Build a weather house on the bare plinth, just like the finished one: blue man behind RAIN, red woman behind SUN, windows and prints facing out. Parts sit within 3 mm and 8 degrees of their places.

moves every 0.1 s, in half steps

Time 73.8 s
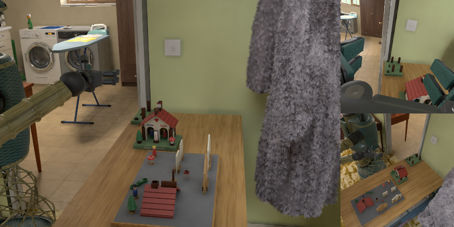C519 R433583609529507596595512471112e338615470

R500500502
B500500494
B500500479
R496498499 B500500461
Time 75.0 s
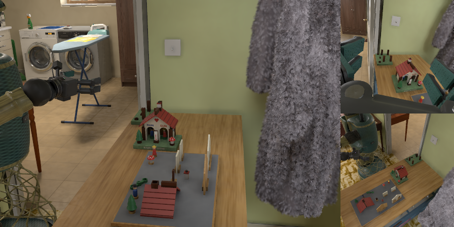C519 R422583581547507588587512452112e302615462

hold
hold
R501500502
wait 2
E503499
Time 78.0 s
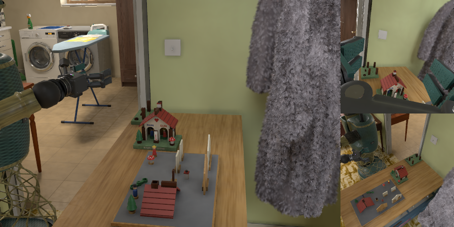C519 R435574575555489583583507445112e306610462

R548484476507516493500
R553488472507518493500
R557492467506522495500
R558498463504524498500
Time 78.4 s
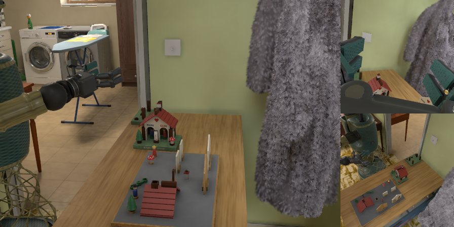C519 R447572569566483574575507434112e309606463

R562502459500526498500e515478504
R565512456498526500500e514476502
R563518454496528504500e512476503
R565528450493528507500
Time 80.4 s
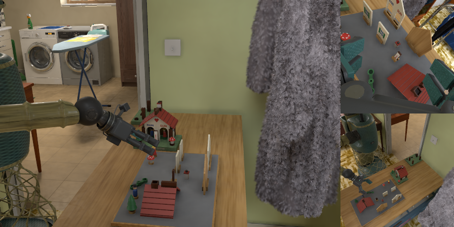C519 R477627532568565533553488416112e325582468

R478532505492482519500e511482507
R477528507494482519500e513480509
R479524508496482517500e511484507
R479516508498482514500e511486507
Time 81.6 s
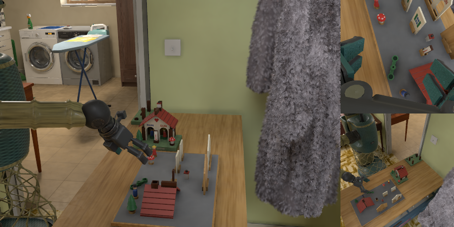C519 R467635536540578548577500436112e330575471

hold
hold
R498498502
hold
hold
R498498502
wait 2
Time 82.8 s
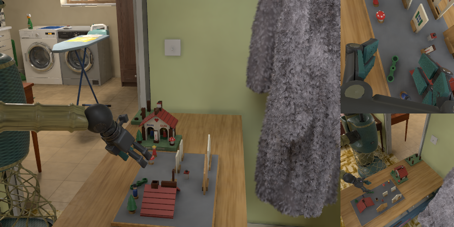C519 R469640537540578548577500436071e332575472

R515544506500500500460
R509538505500500500468
R504528504
R500516502
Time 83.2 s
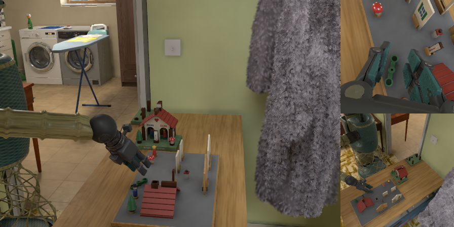C519 R470648537540578548577500436036e335577473

hold
hold
hold
R500520502
R502542502
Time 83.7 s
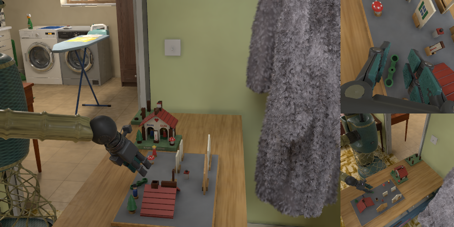C519 R470649537540578548577500436036e336577473

R500548500
R500536500
R498518500
hold
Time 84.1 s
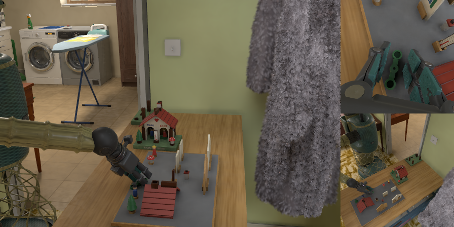C519 R471658537540578548577500436036e338580472

R500500502
R500498502500500500473
hold
hold
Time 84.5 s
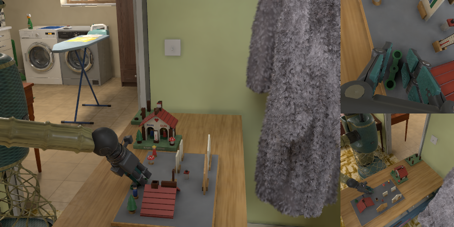C519 R471658537540578548577500436020e338580472

hold
hold
R500488502
R500474502e496486502
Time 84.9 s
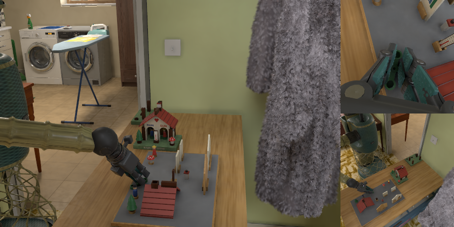C519 R471657537540578548577500436015e337579472

R498464502
R498464502
R500476500
hold
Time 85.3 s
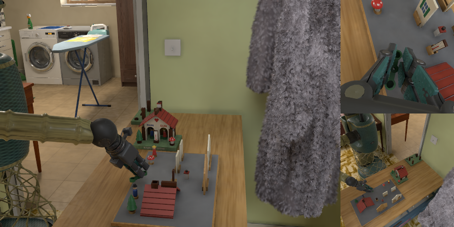C519 R471650537540578548577500436015e336577473

R500498502
hold
R498494502
R498476502500498500500
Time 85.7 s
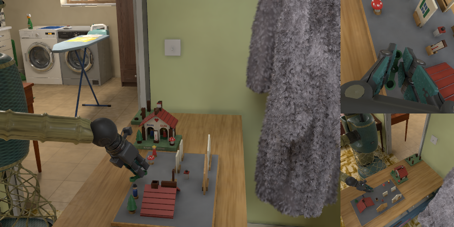C519 R471650537540578548577500436015e336577473

R500450504
R501422506500496502500
R499404512498494502500
R500394520500494500500
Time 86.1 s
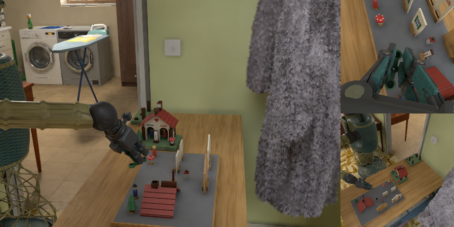C519 R471635538538578549579501438015e335573473

R499394530500494500500e500456516
R499400544500494500500
R499408564500494500500
R502434584500492500500
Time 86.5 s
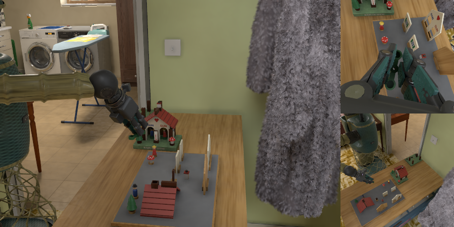C519 R471613548536578551581501442015e336563478

R501458599500492500500
R500482609500492500500
R499492613502492500500e539458538
R499498613502492500500
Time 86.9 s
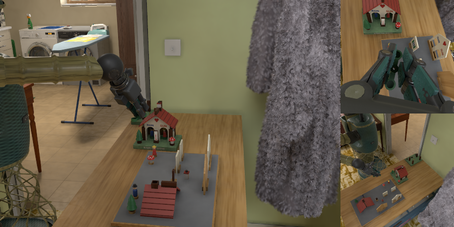C519 R471608570532579553585501447015e344553486

R501498613502492498500
R501500615502492498500
R499502613500492500500
R501498613500492500500e551462555
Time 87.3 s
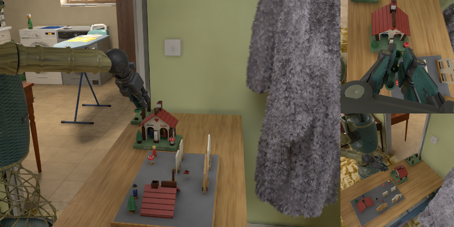C519 R471608595529578555588501452015e355546495

R501498613502492500500e551464557
R499500613502490500500e551470557
R499500613500490498500
R501500613502492498500
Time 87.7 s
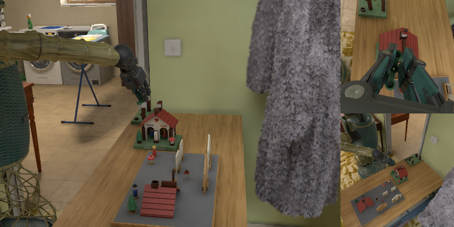C519 R471608619526578556591500458015e366538509

R499498613502492500500
R501500613502492500500
R501500613500492500500e557500560
R501500613500492500500
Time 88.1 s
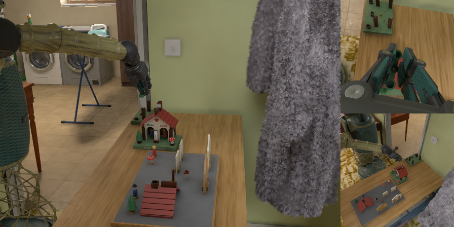C519 R470608644522579558593501464015e379536523

R501498611502492500500
R501498611502492498500
R501498611502492498500e543490580
R499498613502492500500e542490584
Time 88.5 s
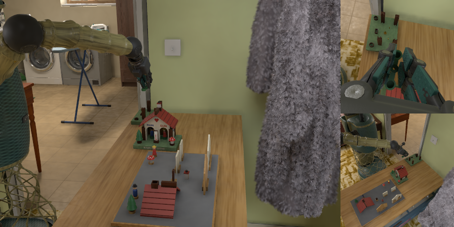C519 R471608668519578559595500470015e389534540

R499500613500492500500e549510577
R501502611500492498500e553524572
R500506609502492500500e545520575
R500522605502494500500
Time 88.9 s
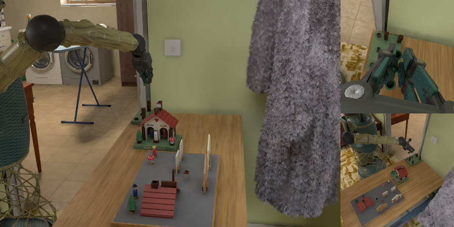C519 R470608692515578560597501476015e400537557

R499544599502494500500
R501570578502494498500
R502590556502494498500
R500602536502494500500e535544538
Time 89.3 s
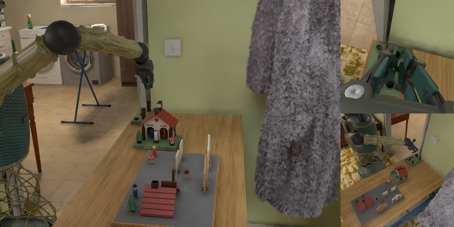C519 R470622710512578561598500481015e409544572

R501606522500496500500e531544529
R499596512500496498500e528544519
R500582504e523538511
R498562500500498500500e515528508
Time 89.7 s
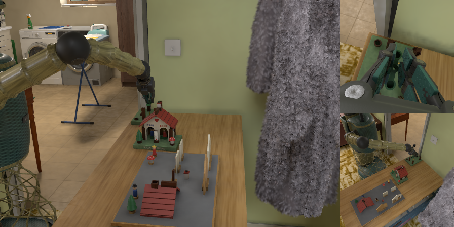C519 R470643714510578562599500484015e415554577

R498542500
R500522500
hold
R500500500
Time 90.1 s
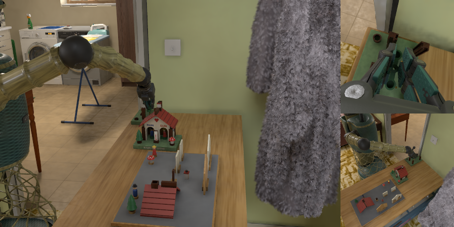C519 R470649714510578562599500484015e416556578

hold
hold
hold
R500498498
R502498498
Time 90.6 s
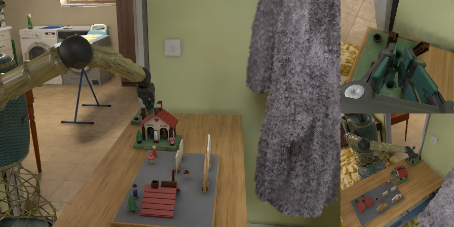C519 R470649713510578562599500484015e416556577

hold
R500500500
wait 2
R500502500
R500506498
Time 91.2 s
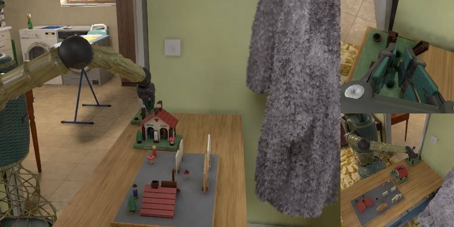C519 R470649713510578562599500484015e416557577

R498508496
R497508494
R498508496
R498510498500500502500
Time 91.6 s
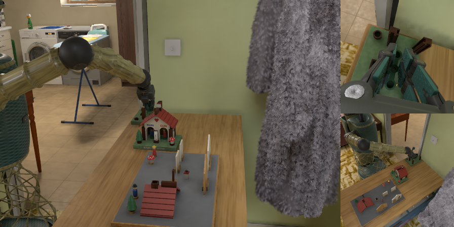C519 R470651712510578562599500484015e417557577

R500510500
R500508500
R500506500
R500508500
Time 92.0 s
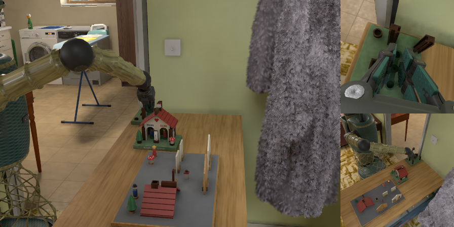C519 R470653712509578562599501484015e417559576

R500510500
R498510500
R498510500
R500510500
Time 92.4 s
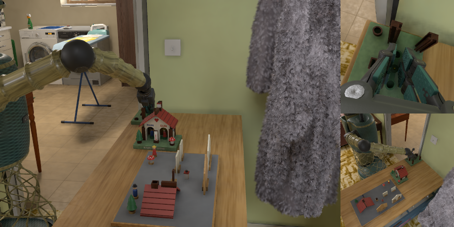C519 R470655712509578562599501484015e418560577

R500508500
hold
R500500500
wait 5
R500500500500500500510
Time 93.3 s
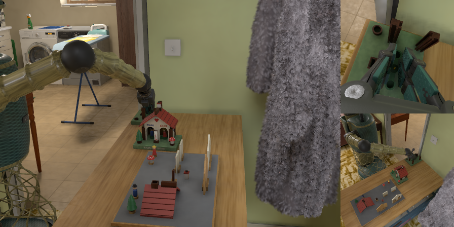C519 R470656712509578562599501484015e418560577

hold
hold
hold
hold
hold
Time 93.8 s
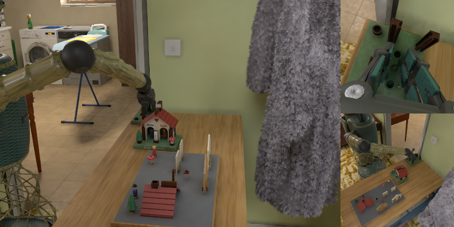C519 R470656712509578562599501484025e418560577

R498476500
R498450500500502500513
R500424498498504500500
R500412496496506500500e470442497
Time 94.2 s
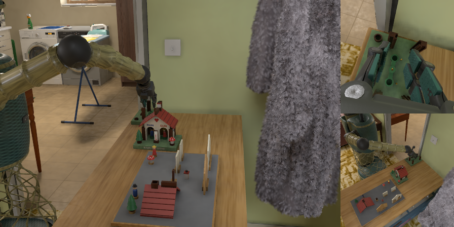C519 R470644712511578561598501482038e416555576

R501400490496508500500e463432496
R502396484496510500500e459434491
R503398471496512500500e458438483
R503404459496512500500e457444475
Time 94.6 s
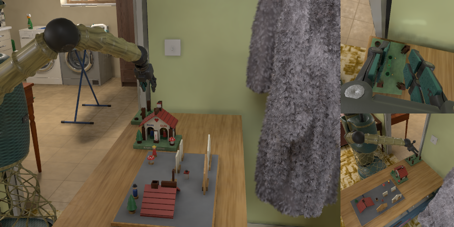C519 R471622707515580558597500474038e407541573

R505416441496512502500e455450463
R507432425494512503500e456458453
R512458408494512503500e461468442
R512482398494514503500e462478436
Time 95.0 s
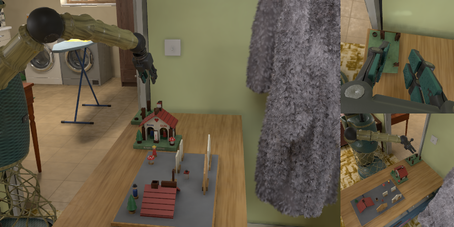C519 R473609689519582553594501465038e397532563

R512496394494514503500e462484436
R510500394494514503500e463486438
R510500396494514503500e463488442
R510502394494514503500e463490444
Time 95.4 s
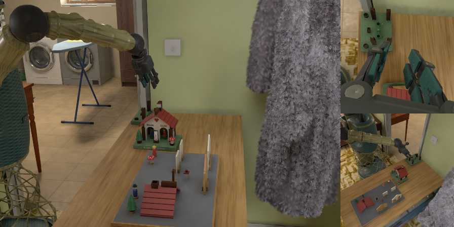C519 R475609666523584548589501455038e389529549

R512502394494514503500e464492446
R512500394494514503500
R512500394494516503500
R510500394492516503500
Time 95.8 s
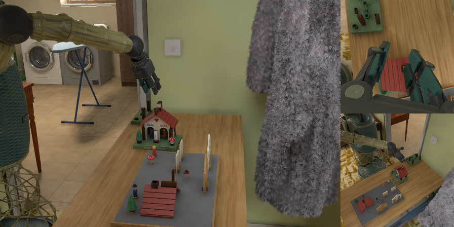C519 R478609643527586542584501445038e381528536

R510500394493514505500e463496458
R510500396494514505500e465498458
R512500396494514503500e465502456
R512504394494514503500e467506458
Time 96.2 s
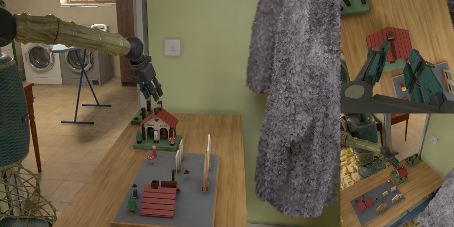C519 R480609619529589536577501437038e373528526

R510514398494514505500e471510459
R509532404496512504500e480514464
R509558418496512502500e491516473
R509576435494512503500
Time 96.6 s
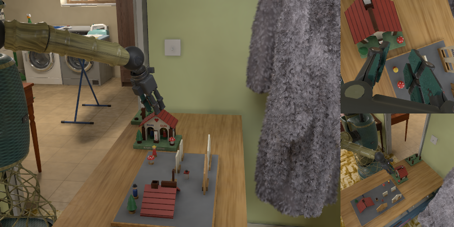C519 R482619600530590531571501430038e369532518

R505590455494512503500
R503594471496510502500
R502588486498508502500
R501574492498506502500e524508515
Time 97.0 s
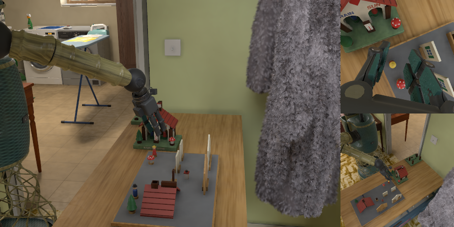C519 R483638594530591527566501425038e373536517

R500556498
R498538502
R498520502
R500508500
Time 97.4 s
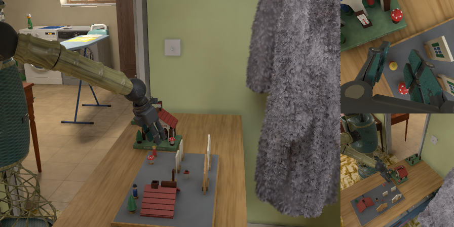C519 R483645593530592527565501424038e376537519

hold
hold
hold
hold
R500516502
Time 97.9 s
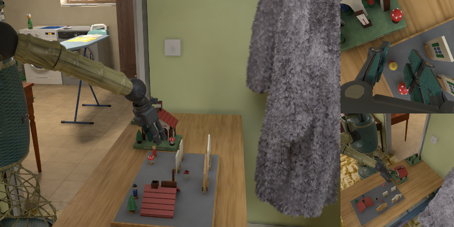C519 R483646594530592527565501424038e376537519

R500532502
R500540502
R500538500
R498532500
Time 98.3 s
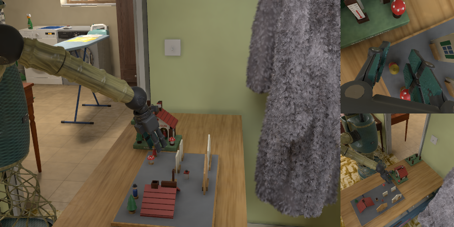C519 R483654594530592527566501424038e379540520

R498524502
R500512502
hold
hold
R498500500500500500472
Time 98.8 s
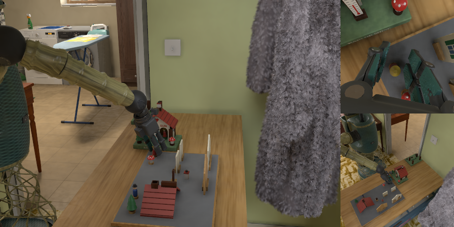C519 R483656594530592527565501424038e381541520

hold
hold
hold
R500496502
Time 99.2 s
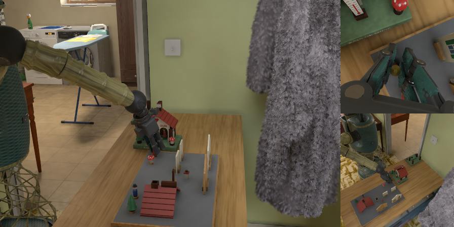C519 R483657594530592527565501424015e380541520

R500484500
R500470500500500500494
R500460502e486482504
R500458502e484480504
